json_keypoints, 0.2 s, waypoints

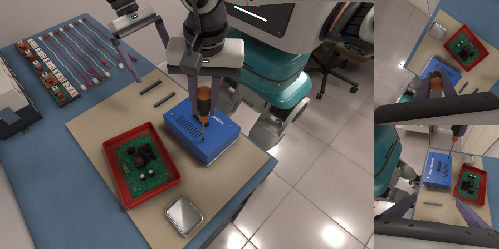R 351 -170 172, 0 50 -87, 100 0 0, 127. L 393 85 232, 0 0 -100, 65 -76 0, 29. Base. Camera 615 302 614, -35 -45 -82, -74 67 -5
{"right": {"points": [351.1, -230.0, 276.3, 277.4, -169.9, 172.4, 424.8, -169.9, 172.4]}, "left": {"points": [392.8, 84.1, 352.4, 409.0, 66.3, 232.3, 377.1, 103.2, 232.4]}, "base": [0.0, 0.0, 0.000]}

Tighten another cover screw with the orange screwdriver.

{"right": {"points": [351.2, -230.2, 275.9, 277.4, -170.1, 172.1, 424.8, -170.1, 171.9]}, "left": {"points": [392.9, 84.2, 352.3, 400.4, 77.9, 232.3, 385.8, 91.8, 232.3]}, "base": [0.1, 0.1, 0.000]}
